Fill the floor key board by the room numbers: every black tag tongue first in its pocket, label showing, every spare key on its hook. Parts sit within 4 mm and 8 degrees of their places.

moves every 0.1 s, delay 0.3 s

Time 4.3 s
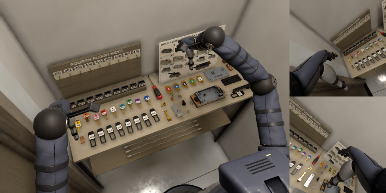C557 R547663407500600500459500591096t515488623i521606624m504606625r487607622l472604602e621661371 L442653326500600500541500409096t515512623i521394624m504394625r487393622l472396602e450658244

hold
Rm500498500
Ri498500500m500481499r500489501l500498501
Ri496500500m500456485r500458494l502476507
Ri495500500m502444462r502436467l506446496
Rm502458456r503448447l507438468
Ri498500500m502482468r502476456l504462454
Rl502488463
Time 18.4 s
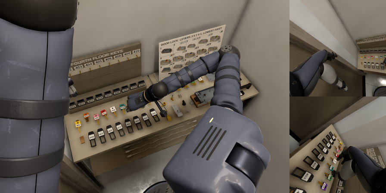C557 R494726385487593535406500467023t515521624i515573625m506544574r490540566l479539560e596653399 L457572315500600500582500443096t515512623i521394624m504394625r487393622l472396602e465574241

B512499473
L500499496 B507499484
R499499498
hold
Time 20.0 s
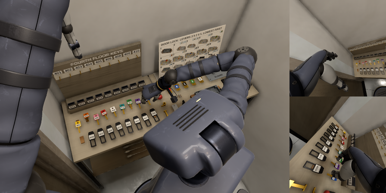C557 R512737395500600509404503472023t515521624i515573625m506544574r490540566l479539560e605653397 L458572334500600500572500431096t515512623i521394624m504394625r487393622l472396602e456574257

R510516496486495496500e488510504
R505509498492497498500
hold
R501500499499500500500
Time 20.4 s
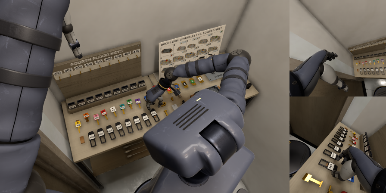C557 R519747392509598481408501461023t515521625i515573625m506544574r490540566l479539560e601659399 L458572334500600500572500431096t515512623i521394624m504394625r487393622l472396602e456574257

hold
hold
hold
hold
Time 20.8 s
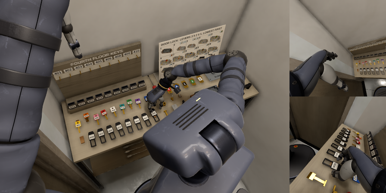C557 R520748392510597476408500460023t515521624i515573625m506544574r490540566l479539560e600660399 L458572334500600500572500431096t515512623i521394624m504394625r487393622l472396602e456574257

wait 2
R494511500500499500500
R489521501
R490523501
R495519501
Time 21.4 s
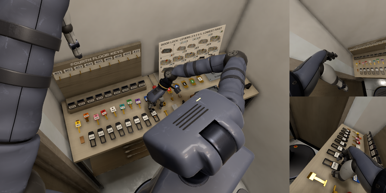C557 R519750392510597476408500460023t515521624i515573625m506544574r490540566l479539560e598661399 L458571334500600500572500431096t515512623i521394624m504394625r487393622l472396602e456574257

R499511500
hold
hold
hold
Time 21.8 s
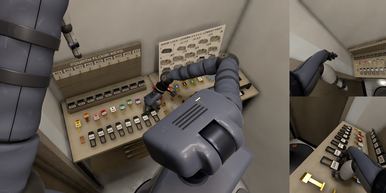C557 R516758392511597476409500459023t515521624i515573625m506544574r490540566l479539560e593665401 L457572334500600500572500431096t515512623i521394624m504394625r487393622l472396602e456574257

Rt500506500i500497500
Ri500496500
Rt500506500
Rt500502500i500496500
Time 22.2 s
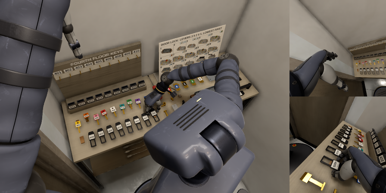C557 R516758392510597476409500459022t515522625i515573625m506544574r490540566l479539560e593665400 L458572334500600500572500431096t515512623i521394624m504394625r487393622l472396602e456574257

Rt500505499m500500499
Rt501510497i501491498m500500497r500500497l501500498
R500498500t501515496i501487497
R499488500501499500500t501513496m500500497r500500497l501500497
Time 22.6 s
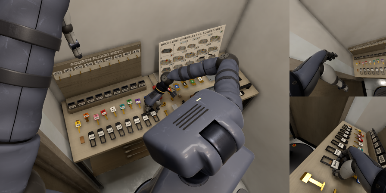C557 R516758392510597476409500459017t515525625i515571625m506544574r490540566l479539560e594665400 L458572334500600500572500431096t515512623i521394624m504394625r487393622l472396602e456574257

R497478500502499500500t501514497i502486497m500500497r500500497l501500497
R487474502509500503500m500500497
R475475504516501507500m500500497r500500497l500500498
R467478504520500509500m500500497r500500497l500500498e495486504
